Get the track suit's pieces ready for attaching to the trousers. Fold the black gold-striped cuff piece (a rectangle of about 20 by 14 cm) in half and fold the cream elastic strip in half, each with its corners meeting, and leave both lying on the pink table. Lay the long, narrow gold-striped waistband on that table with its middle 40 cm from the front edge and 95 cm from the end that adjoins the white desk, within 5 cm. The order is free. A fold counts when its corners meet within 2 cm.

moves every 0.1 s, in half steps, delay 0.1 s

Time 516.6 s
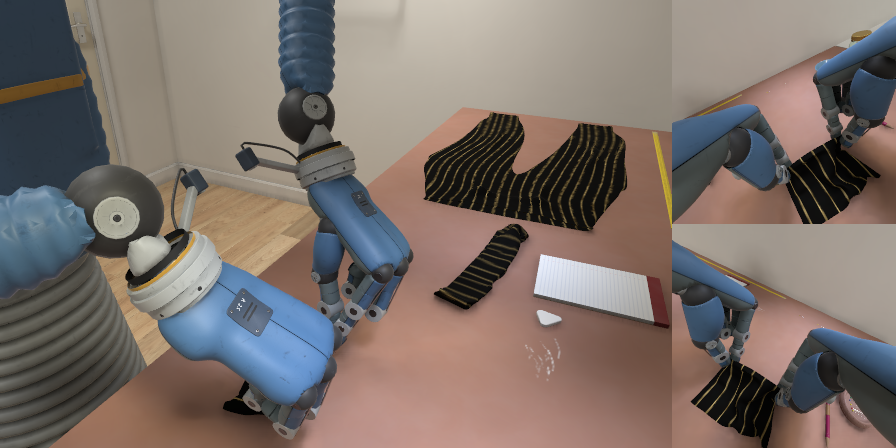C527 R485615361497597524595510471000t525560699i531582700m511572601r482569590e357553305 L503616393482598491417490555000t519440698i533423699m511428601r482431590e479460486

R508500506475468491500 L503502494504522480500
R514504506479472492500 L510506499502516485500
R521508505485474495500 L517510501502514487500
R525512504487478495500 L523512501500510492500
R528512504490480495500 L525512501502508493500
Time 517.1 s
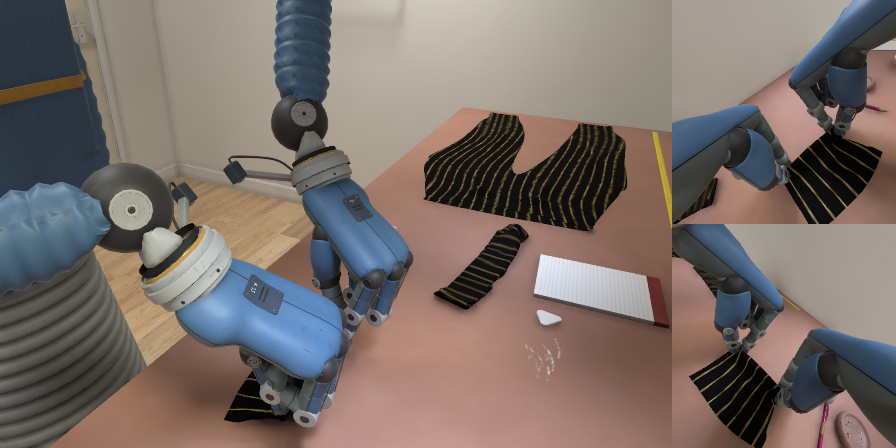C527 R488616361498600510599503488000t524560699i531582700m511572601r482569590e359551305 L504617392492600495424497565000t519440698i533423699m511428601r482431590e480462486

R527514502493484495500 L525512501502508493500
R525508504495486494500 L523510501502508493500
hold
R508502503497494497500
R501500501 L501498501
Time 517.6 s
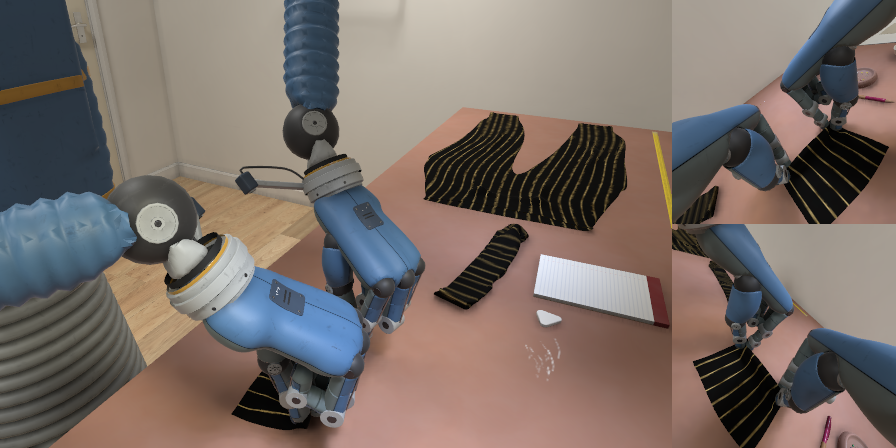C527 R493619361500600504600500499000t524560699i531582700m511572601r482569590e363549306 L510620392496600496428499570000t518440698i533423699m511428601r482431590e480465485

hold
L499498501
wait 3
L499496501
hold
hold
R491486503500502500500e503506506 L491488505496498496500
R484476506500504500500 L483478508493496493500
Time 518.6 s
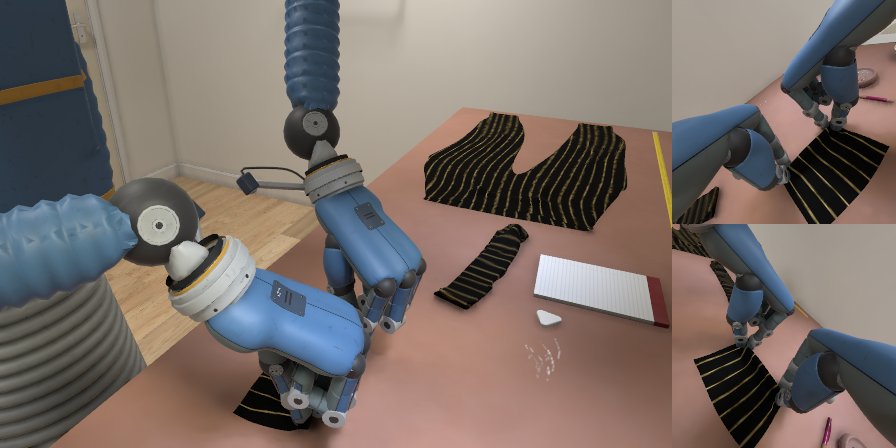C527 R494619361500600504600500500000t524560699i531582700m511572601r482569590e364549306 L510620392496600496428500570000t518440698i533423699m511428601r482431590e481466486

R476466509500506500500 L471468513489494488500e519522559
R468462513500506500500 L465464519486494485500
R465466516499508499500 L457468521485494484500
R461472517499510499500 L452476522485494484500
R457480518500512497500 L450484522485492484500
